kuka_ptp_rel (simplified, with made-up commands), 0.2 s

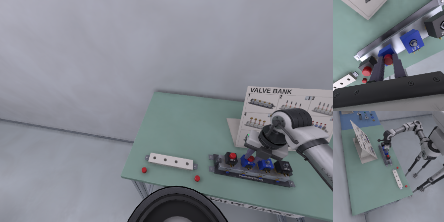R joints 103 90 -85 123 -87 94 -140, 540 -267 109, 0 0 -100, -34 -94 0, 21. Torso joints 671. Base. Camera 249 15 614, 68 13 -72, 19 -98 0

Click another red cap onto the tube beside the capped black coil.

PTP_REL {A1 -0.07, A2 -0.49, A3 -1.05, A4 -0.04, A5 -0.94, A6 -0.56, A7 -0.03}
GRIP(9.6)
